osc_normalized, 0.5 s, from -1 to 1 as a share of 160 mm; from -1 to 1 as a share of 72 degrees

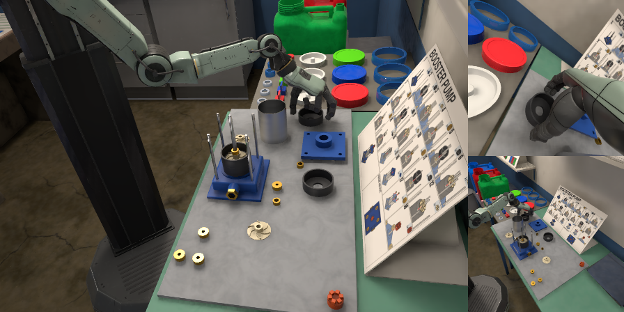R 305 621 845, 0 0 -100, 77 64 0, 97, tips 19 -2 149, 31 114 150, 8 114 149, -13 49 79. Base. Camera 1186 -53 1548, -73 31 -61, 48 87 -13

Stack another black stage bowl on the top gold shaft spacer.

[0.000, 0.000, 0.000, 0.000, 0.000, 0.000, -0.23, 0.001, 0.090, 0.000, 0.000, -0.078, 0.000, 0.000, -0.081, 0.000, 0.000, 0.000, 0.000, 0.000, 0.000, 0.000]
